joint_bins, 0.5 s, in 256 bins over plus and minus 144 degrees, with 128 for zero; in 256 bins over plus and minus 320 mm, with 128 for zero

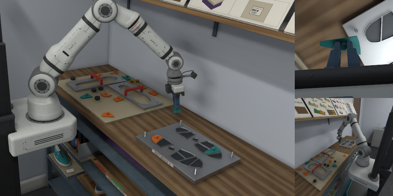R joints 30 32 97 2 41 -7, 577 -291 109, 16 -6 -99, -41 -91 -1, 12. Torso joints 508. Base. Camera -442 -1271 763, 59 69 -41, 78 -62 9

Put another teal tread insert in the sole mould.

139 129 126 125 129 142 0 128 128 128 128
